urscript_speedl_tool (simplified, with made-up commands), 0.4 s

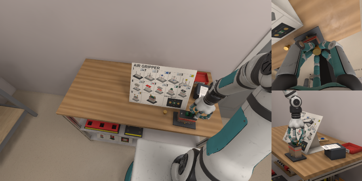R 377 730 338, 0 100 0, -3 0 -100, 32, tips 0 -23 147, 23 -7 147, 14 20 147, -14 19 146, -22 -7 147. Base. Camera 867, 0 82 57, 100 0 0

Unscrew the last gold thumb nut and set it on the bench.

speedl(in_tool([-0.001, 0.000, -0.002, 0.01, 0.00, -0.45]), a=5)
rq_move(227)
set_thumb([0.000, 0.014, 0.000])
set_index([-0.013, 0.005, 0.000])
set_middle([-0.007, -0.008, 0.000])
set_ring([0.004, -0.006, 0.002])
set_little([0.017, 0.006, 0.001])
set_base([0.000, 0.000, 0.000])
